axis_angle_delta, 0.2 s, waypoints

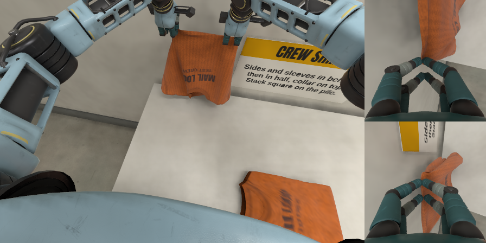R 694 -45 1217, 50 0 -87, -87 0 -50, 0, tips 19 -13 130, 19 1 130, -19 5 130, -19 -12 131. L 695 172 1217, 49 0 -87, -87 1 -49, 0, tips 19 2 130, 19 -12 130, -19 -7 132, -19 4 132. Base. Head 12 60. Camera 124 13 1584, 48 10 -87, 20 -98 0

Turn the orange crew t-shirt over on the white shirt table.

right position: 0.0 0.1 0.1; rotation: -0.25 -0.95 0.21 0.1; thumb: 0.0 1.1 -0.4; index: 0.0 -1.7 -1.0; middle: 0.0 -1.8 -1.0; ring: 0.0 1.9 -0.9
left position: -0.1 0.1 0.0; rotation: -0.57 -0.74 -0.36 0.1; thumb: 0.0 -1.2 -0.6; index: 0.0 1.9 -0.9; middle: 0.0 2.3 -1.3; ring: 0.0 -2.2 -1.3
base: 2.7 0.0 0.0
head: -0.1 0.0
